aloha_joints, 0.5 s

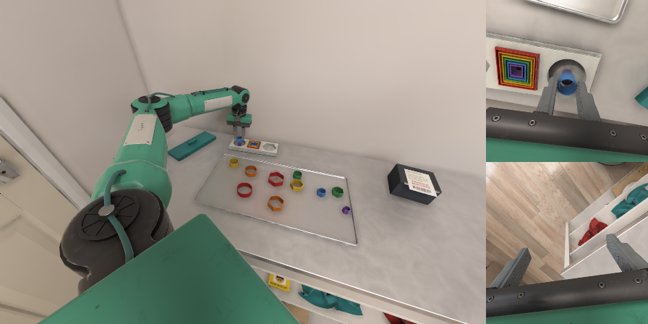R joints 145 80 -123 117 -73 105 -144, 430 -444 266, 0 0 -100, 0 100 0, 110. L joints 89 68 -95 66 92 -84 32, 609 642 56, -1 0 -100, -55 84 0, 27. Torso joints 551. Base. Head 48 41. Camera 111 63 551, 51 56 -65, 74 -67 0
[1.545, 1.182, -1.661, 1.159, 1.607, -1.468, 0.554, 0.25, 2.527, 1.395, -2.151, 2.039, -1.268, 1.826, -2.505, 1.00, 0.551, 0.000, 0.000, 0.000, 0.836, 0.712]

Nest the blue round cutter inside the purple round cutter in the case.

[1.522, 1.179, -1.660, 1.153, 1.608, -1.446, 0.552, 0.21, 2.527, 1.395, -2.151, 2.039, -1.268, 1.826, -2.505, 1.00, 0.551, 0.000, 0.000, 0.000, 0.835, 0.712]
